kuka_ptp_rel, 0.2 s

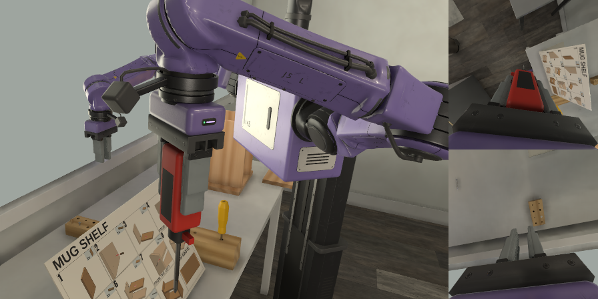R joints 106 55 65 99 70 93 -124, 515 -274 1016, -2 0 -100, 67 74 -1, 21. L joints 151 71 48 92 58 133 -17, 460 451 1243, 2 0 -100, 28 -96 1, 46. Torso joints 843. Base. Camera 571 857 1458, -36 -87 -34, -93 35 7

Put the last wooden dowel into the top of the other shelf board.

R: PTP_REL {A1 -4.88, A2 -5.60, A3 0.20, A4 -9.07, A5 1.72, A6 -4.35, A7 -2.44}
L: GRIP(36.0)
